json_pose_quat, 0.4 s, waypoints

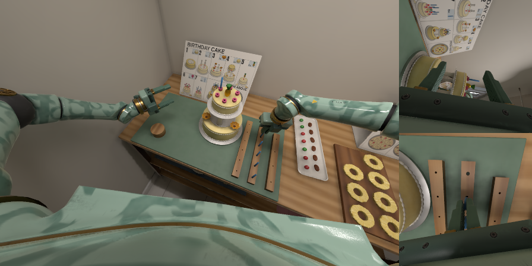R 498 -257 85, 14 0 -99, -1 -100 -1, 6. L 569 205 195, 63 -78 1, 0 1 100, 72. Base. Camera 112 9 615, 53 7 -84, 12 -99 0
{"right": {"position": [0.498, -0.257, 0.085], "rotation": [0.003, -0.998, 0.006, -0.070], "gripper": 0.006}, "left": {"position": [0.569, 0.205, 0.195], "rotation": [0.669, 0.664, 0.238, 0.235], "gripper": 0.072}, "base": [0.000, 0.000, 0.000]}

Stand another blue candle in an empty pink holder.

{"right": {"position": [0.530, -0.192, 0.226], "gripper": 0.007}, "left": {"position": [0.569, 0.206, 0.195]}, "base": [0.000, 0.000, 0.001]}
